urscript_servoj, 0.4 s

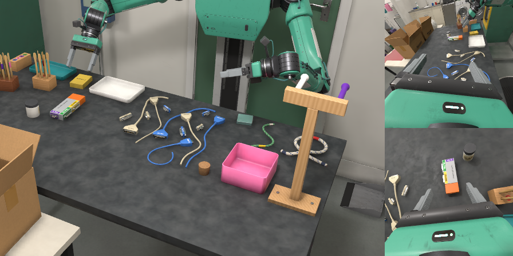R joints -14 67 18 118 -128 65 29, 543 -532 149, 67 -8 -74, -11 -99 0, 86. L joints 47 22 -22 89 99 -78 110, 663 77 272, 6 -96 -28, -93 5 -36, 110. Torso joints 618. Camera 2146 279 1003, -82 -17 -54, -23 97 4
servoj([-0.2382, 1.1772, 0.3091, 2.0658, -2.2332, 1.1315, 0.5048]) # right
rq_move(56) # right
servoj([0.8151, 0.3818, -0.3763, 1.5447, 1.7207, -1.3623, 1.9115]) # left
rq_move(0) # left
set_torso([0.618])

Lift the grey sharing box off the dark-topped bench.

servoj([-0.1587, 1.1354, 0.1299, 1.9652, -2.3121, 1.0270, 0.4931]) # right
servoj([0.8144, 0.3823, -0.3756, 1.5455, 1.7216, -1.3625, 1.9114]) # left
